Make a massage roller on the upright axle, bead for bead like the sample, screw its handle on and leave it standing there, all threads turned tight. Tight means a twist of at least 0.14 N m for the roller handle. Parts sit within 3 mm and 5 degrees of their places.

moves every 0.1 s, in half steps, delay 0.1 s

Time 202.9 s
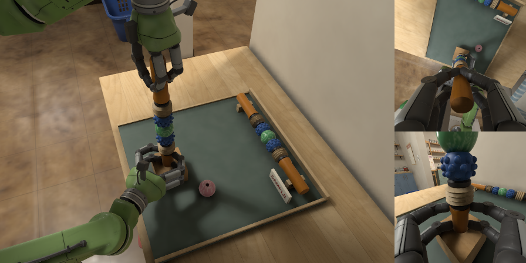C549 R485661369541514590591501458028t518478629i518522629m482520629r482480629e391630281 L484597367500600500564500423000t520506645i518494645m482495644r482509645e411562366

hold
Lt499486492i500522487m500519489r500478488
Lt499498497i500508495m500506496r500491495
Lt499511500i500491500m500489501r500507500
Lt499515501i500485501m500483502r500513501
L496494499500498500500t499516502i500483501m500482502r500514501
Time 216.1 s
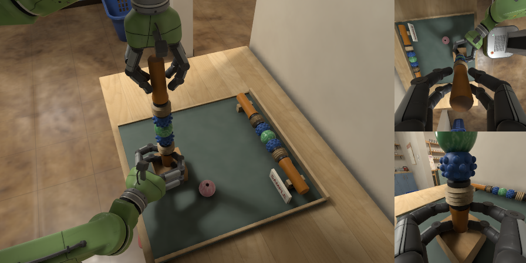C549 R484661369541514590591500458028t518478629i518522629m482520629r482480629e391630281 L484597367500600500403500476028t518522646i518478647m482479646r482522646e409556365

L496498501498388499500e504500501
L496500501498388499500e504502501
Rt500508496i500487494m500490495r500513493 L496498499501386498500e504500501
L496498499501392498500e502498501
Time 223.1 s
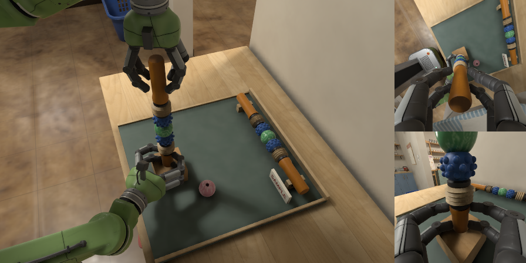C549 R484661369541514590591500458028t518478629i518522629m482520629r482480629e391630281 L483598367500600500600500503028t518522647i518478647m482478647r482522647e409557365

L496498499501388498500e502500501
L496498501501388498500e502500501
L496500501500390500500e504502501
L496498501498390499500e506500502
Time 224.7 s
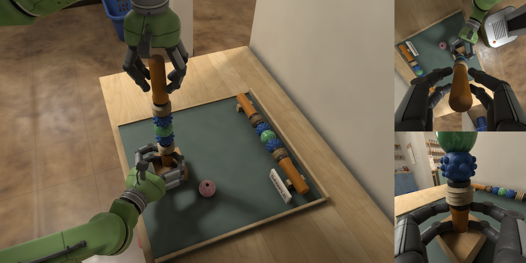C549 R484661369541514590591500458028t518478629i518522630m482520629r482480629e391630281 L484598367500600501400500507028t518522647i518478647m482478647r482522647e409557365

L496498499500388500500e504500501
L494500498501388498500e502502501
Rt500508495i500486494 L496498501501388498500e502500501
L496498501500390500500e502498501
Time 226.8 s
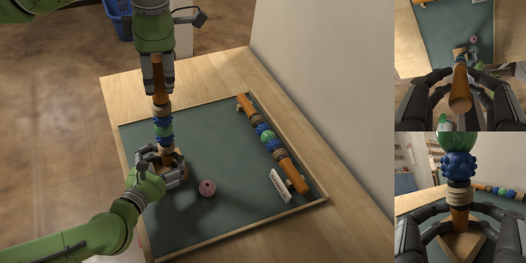C549 R484661369541514590591500458028t518478629i518522630m482520629r482480629e391630281 L484598367500600500517500401028t518522647i518478647m482478647r482522647e409555365

Rt500511494 L496498501501502498500t500495500i500505500m500505500r500495500
Lt500495500i500505500m500505500r500495500
L496498499500502500500t500495500i500505500m500505500r500495500
L496498499t500495500i500505500m500505500r500495500
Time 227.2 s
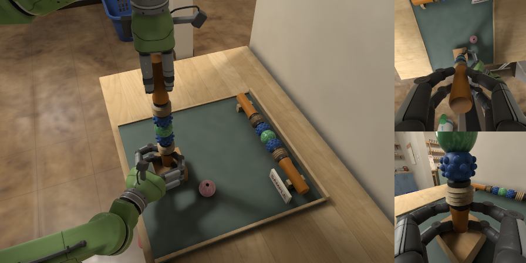C549 R484661369541514590591500458027t518478629i518522629m482520629r482480629e391630281 L484598367500600501516501401016t518516647i518483647m482484647r482517647e408556365

L496498501500502500500t500495500i500505500m500505500r500495500
Lt500495500i500505500m500506500r500495500
L496498501500504500500t500500499i500505500m500501500r500494500
L496500499500510500500t500495498i500507497m500508497r500493497
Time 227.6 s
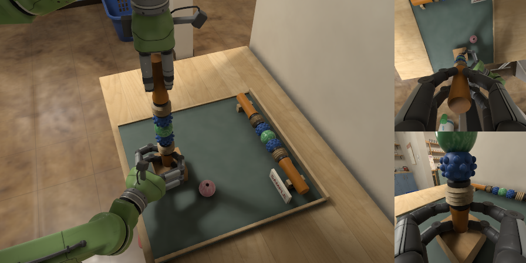C549 R484661369541514590591500458027t518478629i518522629m482520629r482480629e391630281 L484598367500600501515501401006t518511647i518488647m482488647r482512647e409556365

L496500499500526500500t500485492i500520489m500521489r500480489
L496498499500544500500t500476487i500531480m500532480r500468480
L496496501500574500500t500476486i500533478m500534477r500466477
L496496501500600500500m500532479r500468479
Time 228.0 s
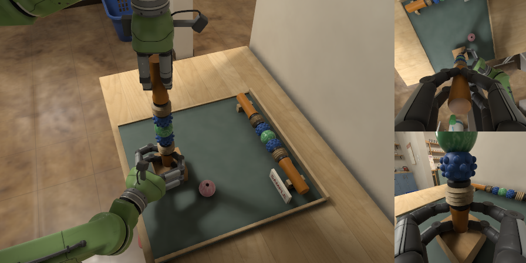C549 R485661369541514590591500458027t518478629i518522629m482520629r482480629e391630281 L484598367500600500498500400000t519506645i518493645m482493645r482507645e409557365

L496496501500616500500
L496496501500618500500e506508502
L496496501500618500500
L496496499500618500500e504498501
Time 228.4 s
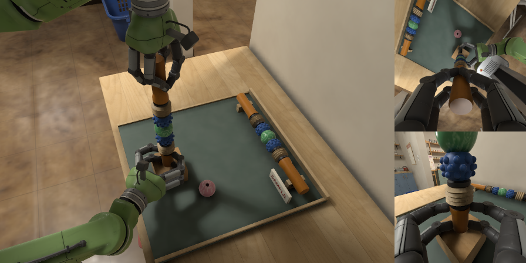C549 R485660369541514590591500458027t518478629i518522629m482520629r482480629e391630281 L484598367500600501437501422000t520503644i518493645m482495645r482507645e410560365

L496496499500618500500
L496496501500618500500e504494501
L494496500499618502500
Re506498502 L496496501499618502500e504490501
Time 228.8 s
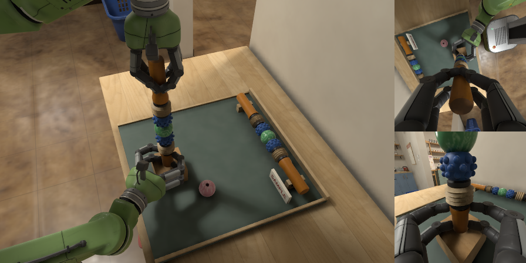C549 R484661369541514590591500458027t518478629i518522629m482520629r482480629e391630281 L484598367500600501400500504000t520503644i518493645m482495645r482507645e410560365

L496496501500618500500
Re504502501 L496496501500618500500e502494501
L494496498500618500500e502494501
L494496498500618500500
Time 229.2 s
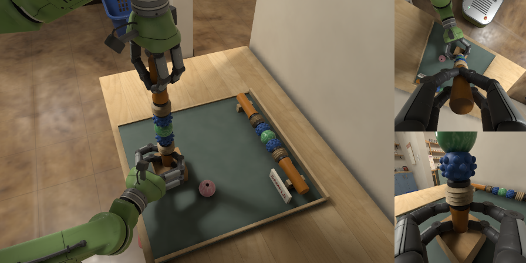C549 R484661369541514590591500458027t518478629i518522629m482520629r482480629e391630281 L484598367500600500428500569000t520503644i518493645m482495645r482507645e410560366

L496496501500618500500e504500501
L496496501500618500500
Re506498502 L496496501502618501500e504492501
L496496501502618501500
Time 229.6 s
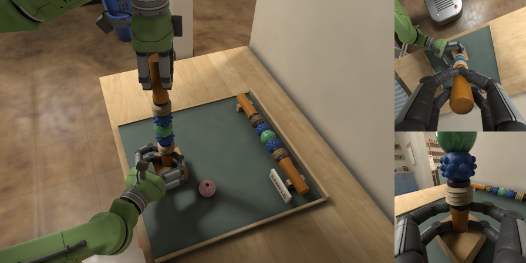C549 R485660369541514590591500458027t518478629i518522629m482520629r482480629e391629281 L484598367500600500502500600000t520503644i518493645m482495645r482507645e410560366

Re504502501 L496494499502620501500e504492501
L496496499500620500500i500533479m500527481
L494496500500620500500t497482489r500467479e506496502
Ri500483492m500486495r500519488 L494494500500616500500e504494501
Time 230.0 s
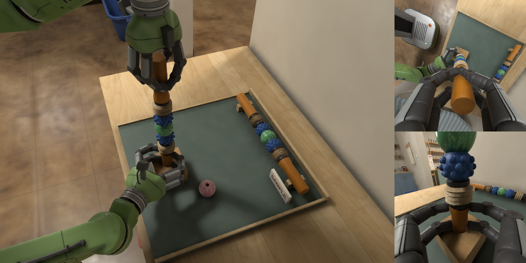C549 R485660369542514590591500458027t518477630i518520628m482519627r482479630e391630281 L484598367500600500581499558000t521501643i518492645m482499643r482509645e410560365

L494496500502588501500
L496496501502560501500r500465478
R496498501500500500500 L496496501500474500500t497484490i500535478r500463477
hold
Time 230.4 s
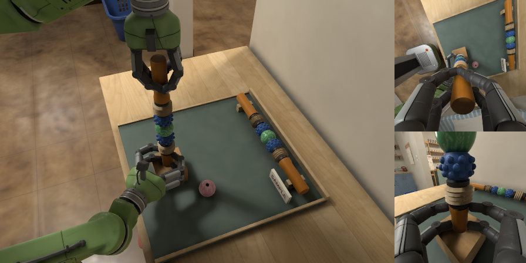C549 R485661369542514590590501457027t518477631i518520628m482519627r482479630e391629281 L484598367500600500600500500000t521500643i518491646m482502642r482510647e410560365

L494496500t497483489
hold
Lm500525483
L496496501500506500500
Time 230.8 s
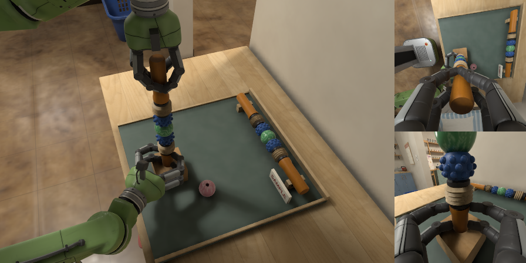C549 R485661369542515589590501457027t518478630i518521629m482519629r482480629e391629281 L483598367500600500598500520000t521501643i518492646m482501642r482509647e409559366

L496496501500518500500
L496496501500526500500
L496496501500530500500m500524483
L496496501500530500500r500463476
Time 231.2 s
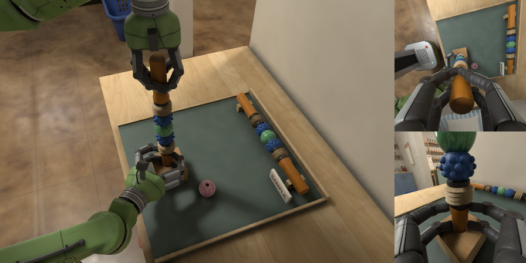C549 R485661369542515589590501457027t518477630i518521629m482519629r482480629e391629281 L483598367500600500599500512000t521500643i518491646m482502642r482510647e409559366

L496496499501532498500e501496502
L496496499501532498500t497483489i500536477
L496496499500532500500
Rt500513492r500519488 L496496501500524500500
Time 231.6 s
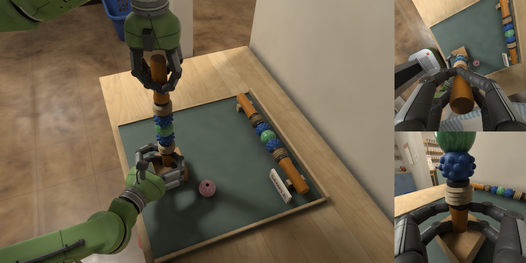C549 R485661369543514589590501456027t518477630i518521628m482519628r482479630e391629281 L484599367500600500600500492000t521499643i518491646m482503642r482511647e409559366

L496496501500514500500
Lr500462475
hold
hold
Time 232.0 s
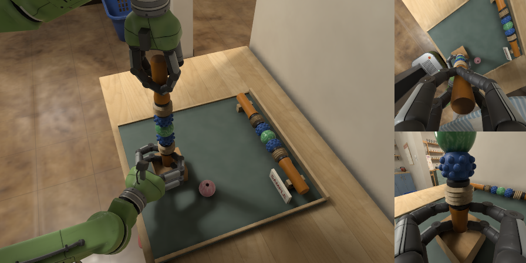C549 R485661369543514589590501456027t518477630i518521628m482519628r482479630e391629281 L484598367500600500598500479000t521499643i518491646m482503642r482511647e409560366

hold
hold
L496494501
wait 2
Rt500513491i500483493m500487495r500520487 Lt498487492i500532481m500518487r500466479
Lt498505499i500512493m500498498r500487492
Lt498523503i500486500m500474504r500512499
Lt498528503i500476500m500469505r500522499
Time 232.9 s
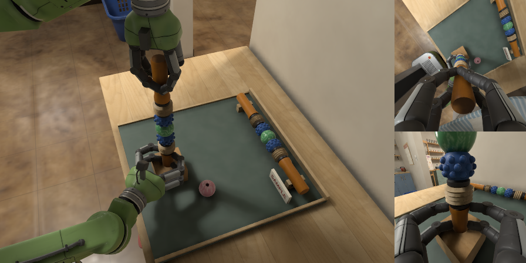C549 R485661369543514589590501456027t519477630i518521628m482519628r482479630e391629281 L484598367500600500598500479000t521502643i518491646m482502641r482511647e409560366

Lt498529504i500476501m500461505
Lt498523501m500474502r500516500
Rt500511493i500481491m500484493r500518489 Lt499509500i500494500m500489500r500506500
Lt499502500m500499500
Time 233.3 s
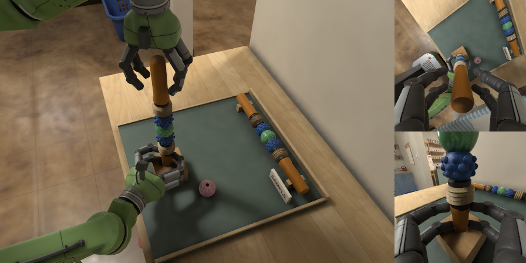C549 R484661369542514589590501457027t519479628i518522630m482520630r482480628e391629281 L483598367500600500598500478051t519534646i518468646m482465646r482532646e410559366

R500496500
Lm500502500
Lt500499500
hold
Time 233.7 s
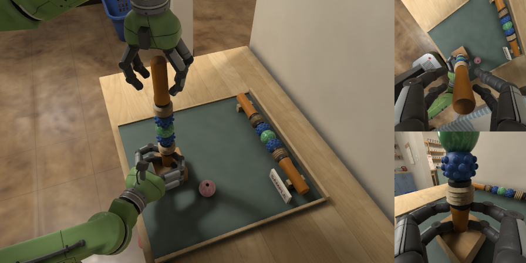C549 R485661369542515589590501457027t519479628i518522630m482520630r482480628e391629281 L484598367500600500598500478050t518534646i518467646m482466646r482533646e410559366

hold
hold
hold
L496500501
hold
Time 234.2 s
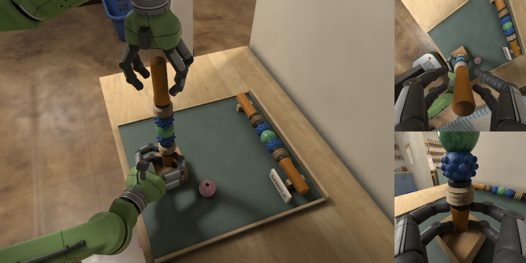C549 R485661369542514590590501457027t519479628i518522630m482520630r482480628e391629281 L484598367500600500598500478050t518533646i518467646m482466646r482533646e410559366

Rt499511495i500481490m500484491r500518490
hold
hold
Rt501506497i500490496m500491496r500510496
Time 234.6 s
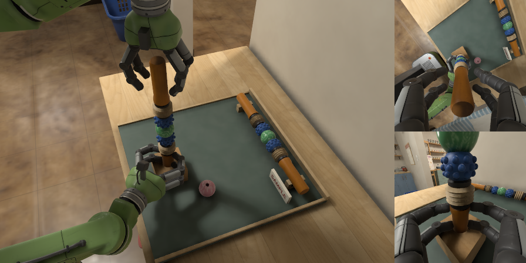C549 R485661369542514590590501457027t518478628i518522629m482520630r482480628e391629281 L484598367500600500598500478050t518533646i518467646m482466646r482533646e410560366

Rt501501499i500499500m500499500r500501500 L496496499500502500500
Rt501499499i500501500m500501500r500499500 L496486499
Rt500498499i500501500m500502500r500498500 L496472501
Rt500498500i500501500m500503500r500497500 L495452503
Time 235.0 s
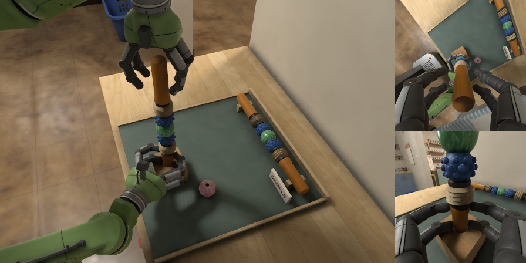C549 R485660369542514590590501457030t519477629i518523630m482520630r482480629e391629281 L484597367500600500597500477050t518533646i518467646m482466646r482533646e410559366

Rt500498501i500502500m500503500r500497500 L494436505
Rt500491503i500508500m500510500r500491501 L495430515
Rt500491504i500509502m500510502r500490503 L495436530
Rt500494502 L495454551
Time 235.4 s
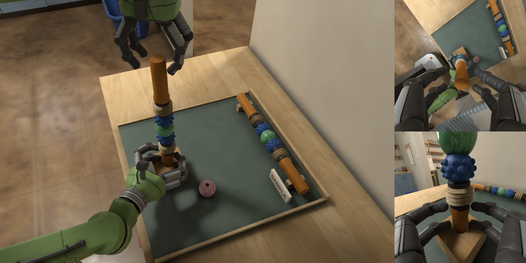C549 R485660369542514590590501457036t519473630i518526630m482524630r482476629e391629281 L483586368500600500597500477050t518533646i518467646m482466646r482533646e410549366

R496500499 L496472563
R492498491 L495488559
R489494482498500499500m500501500 L495494544
R482488468498502499500 L494498521
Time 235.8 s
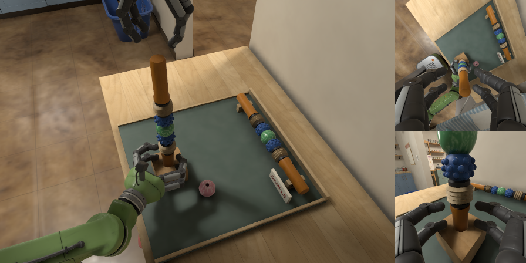C549 R484660368542514590590501457049t519467632i518533632m482532632r482468632e390629281 L484580379500600500597500477050t518533646i518467646m482466646r482533646e411543372

R476482455496504501500 L494498505
R472472446493508504500 L495498496
R471464442488512505500
R472458446485514508500
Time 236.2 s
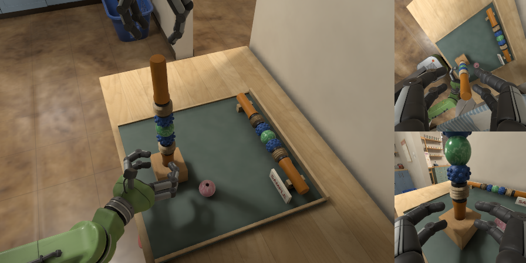C549 R480656358546519587589500454049t519467632i518533632m482533632r482468632e382630276 L483579382500600500597500477050t518533646i518467646m482466646r482533646e411543373

R474456453483516509500
R480456461485518510500
R484460470486516511500
R489470480490512507500
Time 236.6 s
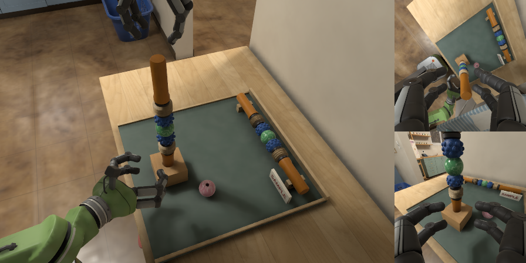C549 R475648349553532578583500444049t519467632i518533632m482533632r482468632e371629272 L483579382500600500597500477050t518533646i518467646m482466646r482533646e411543373

R493480488492508506500
R495490494
hold
hold
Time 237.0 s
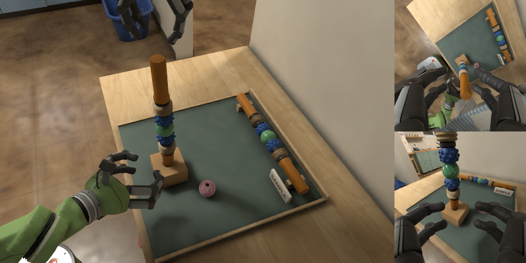C549 R475645346556538574580500440049t519467632i518533632m482533632r482468632e368628271 L483579382500600500597500477050t518533646i518467646m482466646r482533646e411543373

hold
hold
hold
hold
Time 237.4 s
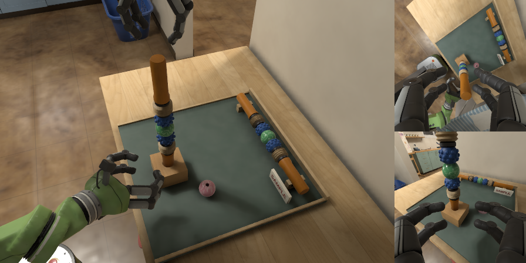C549 R475645346556537574580500440049t519467632i518533632m482533632r482468632e368628271 L483579382500600500597500477050t518533646i518467646m482466646r482533646e411543373

hold
hold
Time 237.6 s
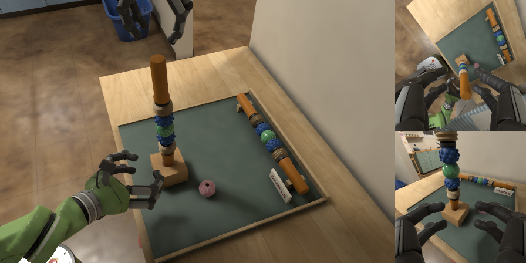C549 R474645346556537574580500440049t519467632i518533632m482533632r482468632e368628271 L483579382500600500597500477050t518533646i518467646m482466646r482533646e411543373

R498498499
done
